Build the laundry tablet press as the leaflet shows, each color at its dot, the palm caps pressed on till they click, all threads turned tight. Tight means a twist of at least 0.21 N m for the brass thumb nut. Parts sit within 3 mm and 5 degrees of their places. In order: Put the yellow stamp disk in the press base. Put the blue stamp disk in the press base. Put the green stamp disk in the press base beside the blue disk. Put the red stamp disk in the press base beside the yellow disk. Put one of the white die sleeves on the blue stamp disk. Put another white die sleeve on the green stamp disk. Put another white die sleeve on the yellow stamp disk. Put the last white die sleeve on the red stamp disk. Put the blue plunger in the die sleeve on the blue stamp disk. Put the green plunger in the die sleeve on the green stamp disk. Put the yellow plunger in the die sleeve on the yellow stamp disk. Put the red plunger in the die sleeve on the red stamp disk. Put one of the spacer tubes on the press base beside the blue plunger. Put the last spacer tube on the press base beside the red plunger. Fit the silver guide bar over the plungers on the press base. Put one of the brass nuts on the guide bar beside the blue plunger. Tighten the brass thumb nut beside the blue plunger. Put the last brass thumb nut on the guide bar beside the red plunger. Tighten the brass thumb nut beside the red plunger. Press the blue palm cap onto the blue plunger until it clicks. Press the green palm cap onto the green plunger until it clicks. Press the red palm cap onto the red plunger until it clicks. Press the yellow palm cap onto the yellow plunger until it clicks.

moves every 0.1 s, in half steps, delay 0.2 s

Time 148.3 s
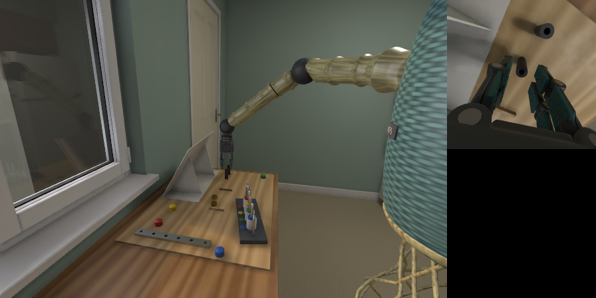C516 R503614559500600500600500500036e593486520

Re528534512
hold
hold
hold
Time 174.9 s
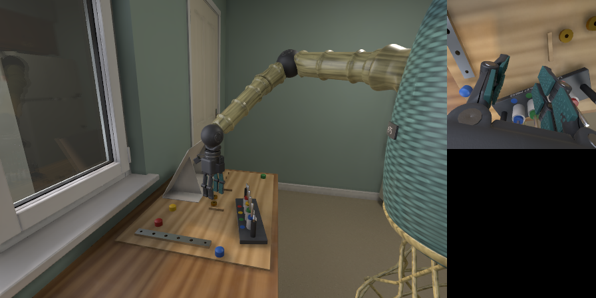C516 R482605448501600500557499582048e563479505

R421528431499466502500e424538441
R420532433501468503500e424536433
R423538432501470503500e430540432
R433548442499478502500e440548439
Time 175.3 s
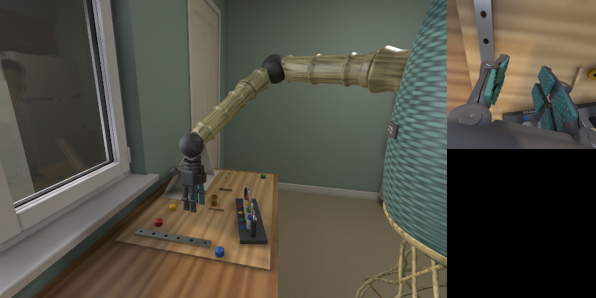C516 R467610435501600500537499593048e546486491

R442548453499486502500
R466546472e468540461
R483532486e486526481
R497516498e498514496
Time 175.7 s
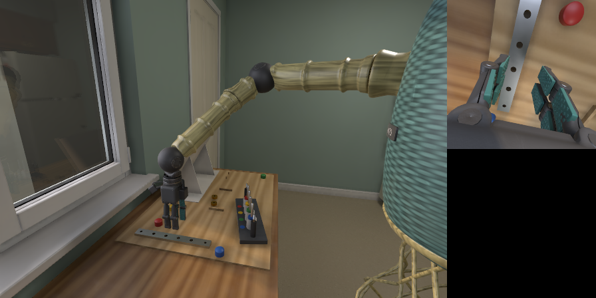C516 R453620423501600500523500597048e535496479

Re500504500
hold
hold
hold
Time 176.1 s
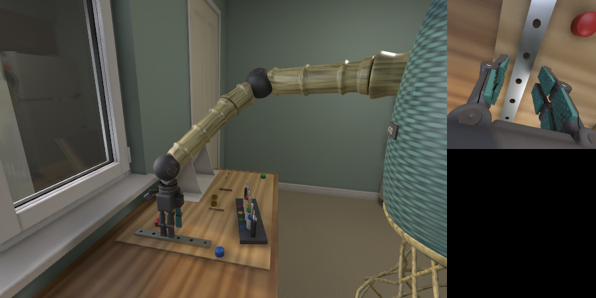C516 R452623422501600500523500597048e535497478

hold
R499500502
R501500503
hold
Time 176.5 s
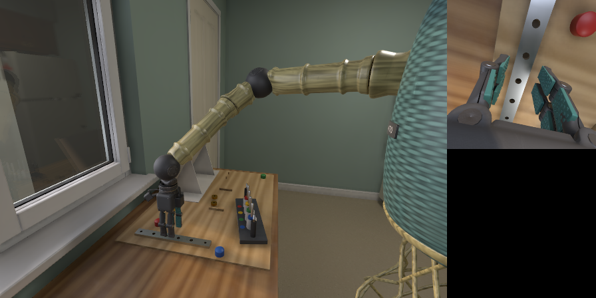C516 R452623422500600500523500597048e535498478

R500498500
hold
hold
R500508500
R501516498
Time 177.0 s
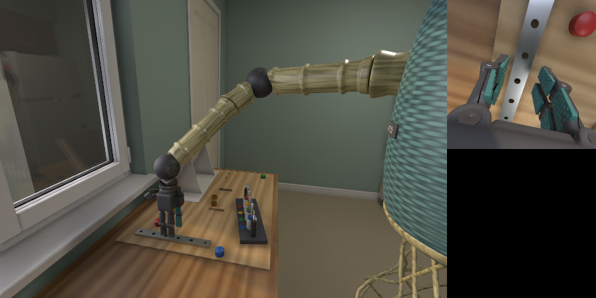C516 R452623423500600500523500597048e535497478

R501528498500498500500
R501534498e497526493
R503532499502498501500e501528498
R500522500e499516497
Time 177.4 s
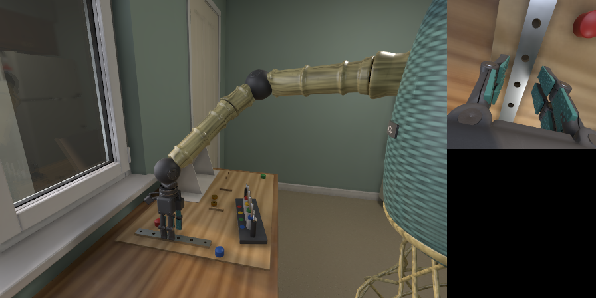C516 R453630423501600500522500597048e534501477

R500508500
hold
R501500498
R500500500500500500460
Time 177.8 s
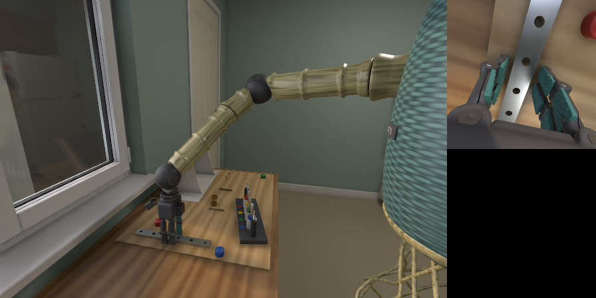C516 R453631423500600501522499598048e534503477

R500500500500500500460
R500500500500500500460
R501500498500500500464
hold
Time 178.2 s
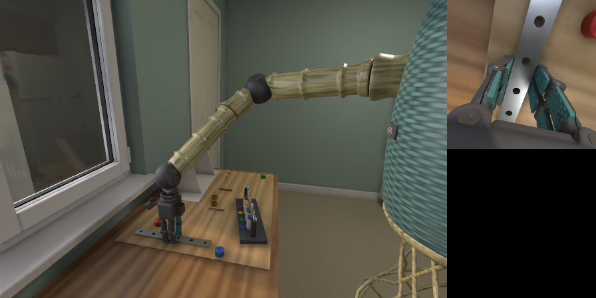C516 R452631423500600500522500598032e534503477

hold
R502488501
R506472502
R520450509500502500500
R540434516500506500500e533450544
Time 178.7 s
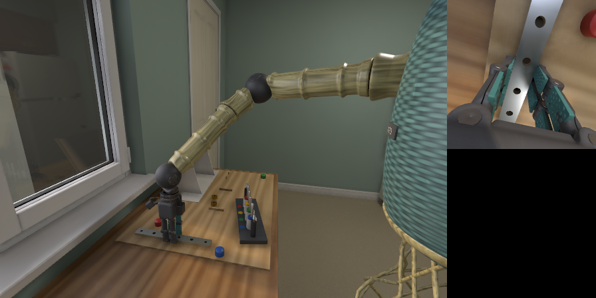C516 R453629423500600501522500598032e534501478

R559428524500522500500
R573434531498538499500
R582442537498550499500
R589450537498556499500e564450559
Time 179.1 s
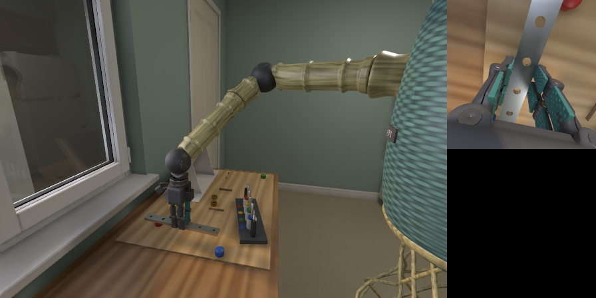C516 R465615428499600501537500593032e543488488

R592456536501558498500e572462562
R592460539501558498500e574466558
R595466539498558499500
R592464539498558499500
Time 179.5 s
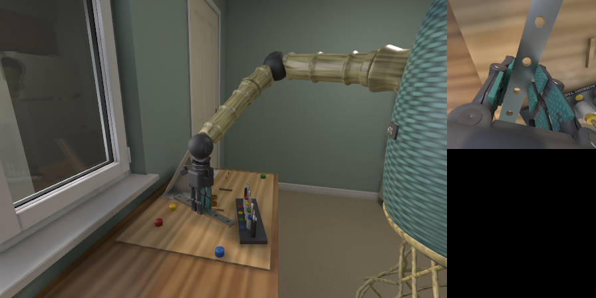C516 R486605437499600501575501566032e558479501

R595468539501558498500e586474552
R595470539501556498500
R595474539498556499500
R594478540498554499500e599492544
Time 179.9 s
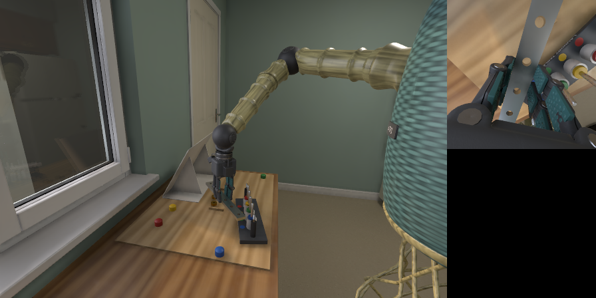C516 R504599444499600501594501533032e577473512

R590486538501542498500e595500539
R579496533501526498500e583506531
R553506522501514498500
R526514511
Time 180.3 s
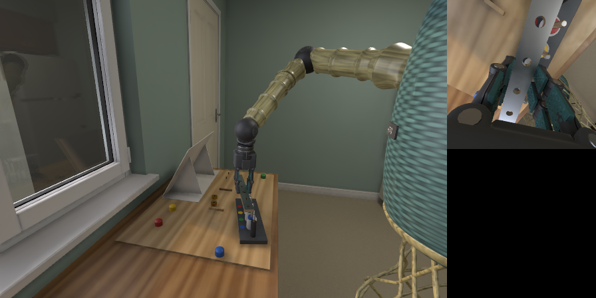C516 R523596453499600501600501503032e597472520

R511510502
R503504499
hold
hold
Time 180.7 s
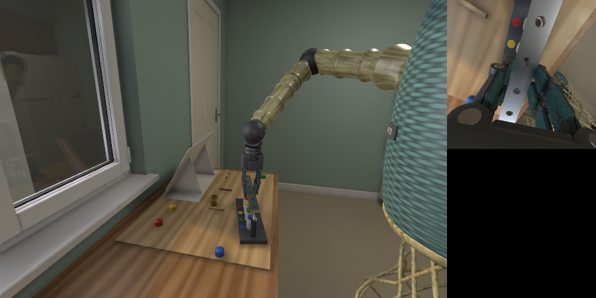C516 R527599454499600501600501501032e600473521

hold
hold
R499500497
hold
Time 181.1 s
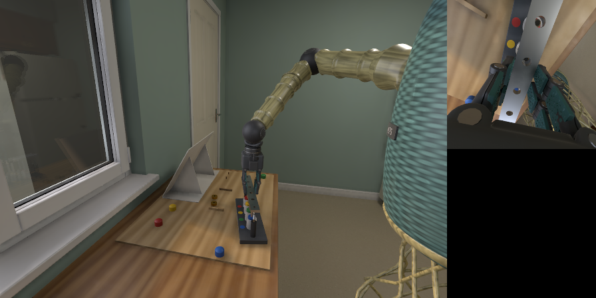C516 R527599454499600501600501501032e600473521

R499498497
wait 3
R500500500498500499500
R500504500
R500506500
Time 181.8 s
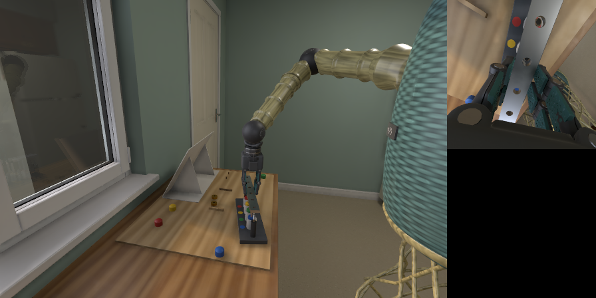C516 R526599454499600501600501501032e600473521

R500508500
R498508499
R499508497
R501508498
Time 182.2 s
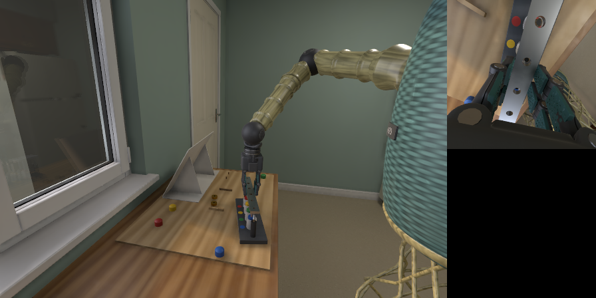C516 R526601454500600500600500501032e599474521

R500510500
R498510499
R499508497
R499508497
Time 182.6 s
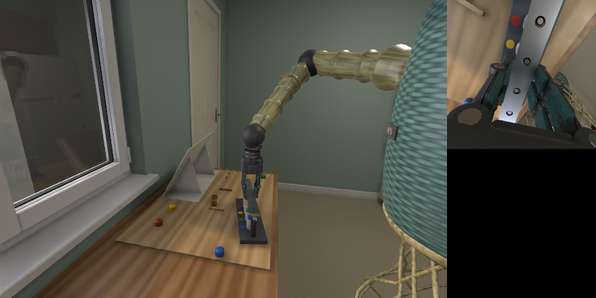C516 R526603454500600500600500501032e597475521

R501508498
R500508500e503514502
R500510500e501510503
R500510500e497506501
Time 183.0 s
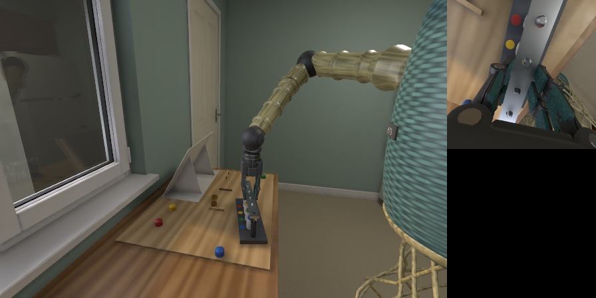C516 R526606454500600500600500501032e597477521

R499508497
R499510497
R499506497
R500508500499500502500
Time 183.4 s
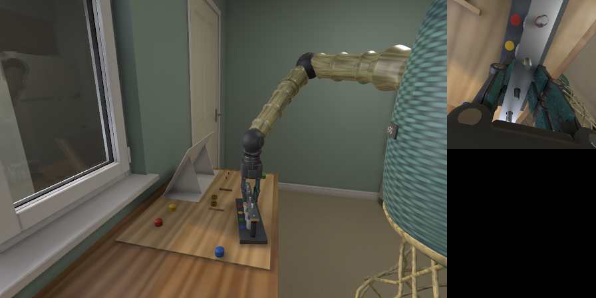C516 R526608454500600500600500501032e596478521

R500510500
R500514500
R500498500500500500500
hold
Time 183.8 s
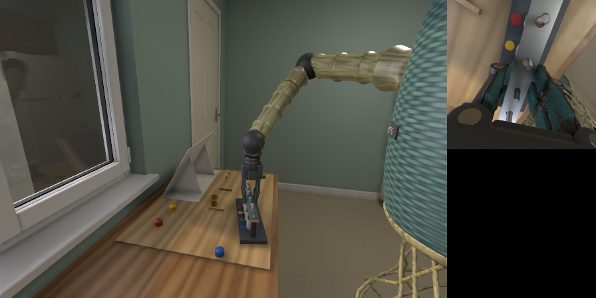C516 R526609454499600500600501501032e596478521

hold
hold
hold
hold
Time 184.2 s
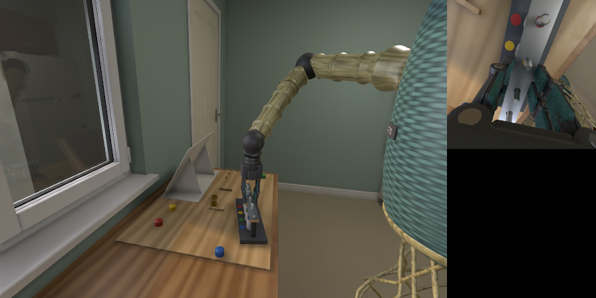C516 R526609454499600500600501501032e596478521

R500500500
R499500502
hold
R500502500
R499502497
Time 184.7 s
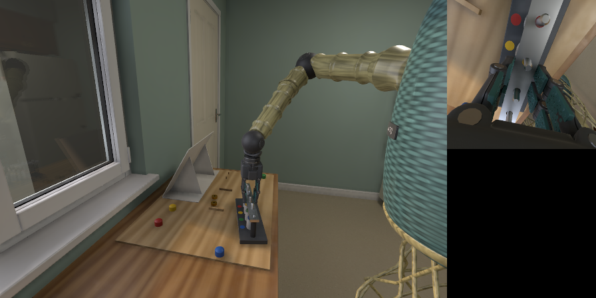C516 R526609454499600500600501501032e596478521

R502502494
hold
hold
R501498498
hold
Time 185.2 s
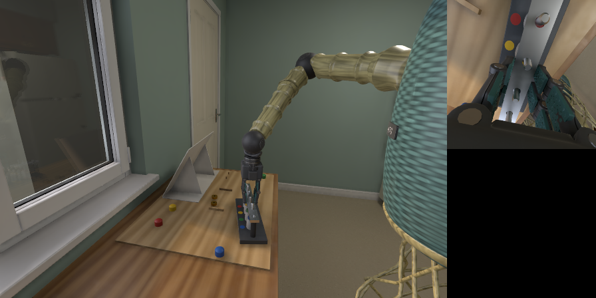C516 R526609454499600500600501501032e596478521

hold
R500498500
R498498499
R496498499
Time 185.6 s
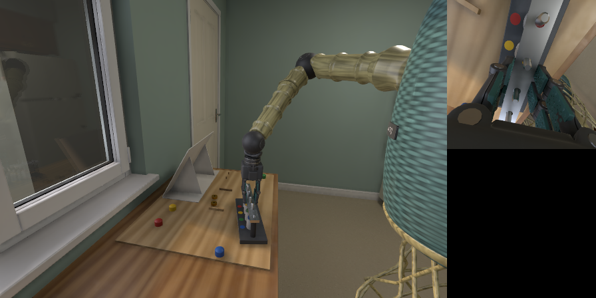C516 R527609454499600500600501501032e596478521

hold
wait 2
R500498500
R500502500
R500506500
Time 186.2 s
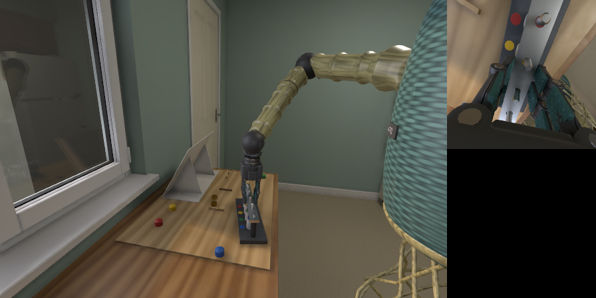C516 R526609454499600500600501501032e595478521

R499510497
R499508497
R500504500
hold
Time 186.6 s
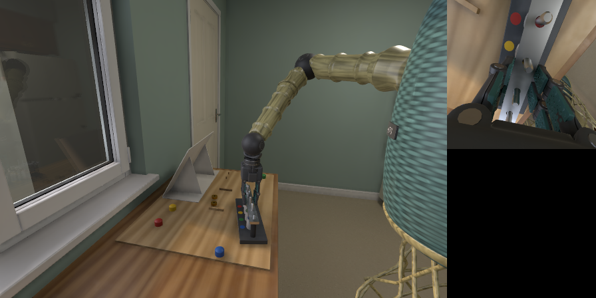C516 R526611454499600500600501501032e594479520

hold
R501498498
hold
R498498499
R498498499
R498500499500500500515
hold
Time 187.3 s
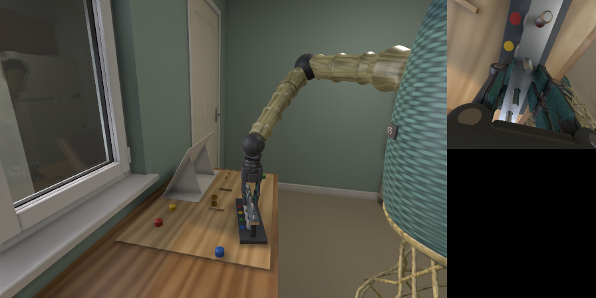C516 R526611454499600500600501501032e594479520

hold
R501500498
R501494498
R500484500
